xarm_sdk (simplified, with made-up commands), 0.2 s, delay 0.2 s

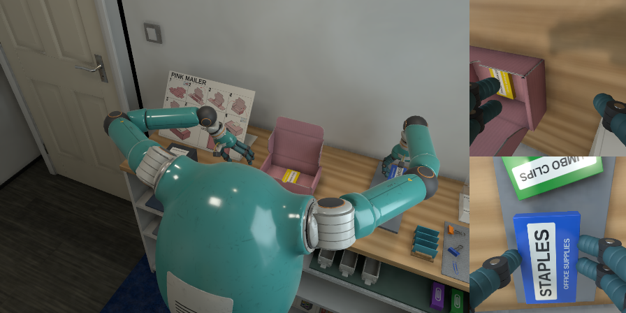R 604 -382 907, 7 -1 -100, 3 100 0, 49, tips 0 -32 145, 12 34 146, -12 34 146. L 392 173 947, 24 -41 -88, 7 91 -41, 85, tips 0 51 146, 12 -51 146, -12 -51 147. Base. Camera -584 -287 1890, 68 33 -65, 43 -90 -1
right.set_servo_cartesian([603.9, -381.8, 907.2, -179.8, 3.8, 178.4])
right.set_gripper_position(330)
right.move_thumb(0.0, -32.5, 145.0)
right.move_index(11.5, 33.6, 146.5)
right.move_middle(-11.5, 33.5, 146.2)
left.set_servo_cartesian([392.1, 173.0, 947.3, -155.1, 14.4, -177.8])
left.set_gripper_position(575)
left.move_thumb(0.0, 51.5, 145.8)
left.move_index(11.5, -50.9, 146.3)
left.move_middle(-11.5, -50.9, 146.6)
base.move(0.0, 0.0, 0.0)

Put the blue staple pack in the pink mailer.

right.set_servo_cartesian([590.5, -373.8, 910.5, -179.8, 3.8, 178.4])
right.set_gripper_position(229)
right.move_thumb(0.0, -8.9, 137.2)
right.move_index(11.5, 13.7, 141.5)
right.move_middle(-11.5, 13.6, 141.2)
left.set_servo_cartesian([392.2, 173.0, 947.5, -155.1, 14.5, -177.7])
left.set_gripper_position(577)
left.move_thumb(0.0, 51.8, 145.8)
left.move_index(11.5, -50.6, 146.7)
left.move_middle(-11.5, -50.7, 146.7)
